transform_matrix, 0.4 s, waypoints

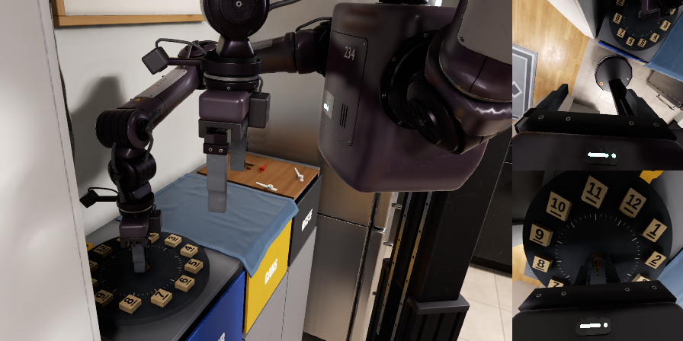R 486 -64 52, 0 0 -100, -1 -100 0, 23. L 328 160 342, 0 0 -100, -28 -96 0, 110. Base. Camera 365 605 553, -14 -90 -40, -99 14 5
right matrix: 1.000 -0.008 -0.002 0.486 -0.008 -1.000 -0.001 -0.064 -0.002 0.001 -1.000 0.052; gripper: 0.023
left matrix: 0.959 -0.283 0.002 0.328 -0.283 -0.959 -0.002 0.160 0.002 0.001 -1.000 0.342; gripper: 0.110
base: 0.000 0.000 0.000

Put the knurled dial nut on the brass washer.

right matrix: 1.000 -0.007 -0.003 0.486 -0.007 -1.000 0.000 -0.063 -0.002 0.000 -1.000 0.052; gripper: 0.034
left matrix: 0.959 -0.283 0.001 0.329 -0.283 -0.959 -0.001 0.160 0.002 0.001 -1.000 0.342
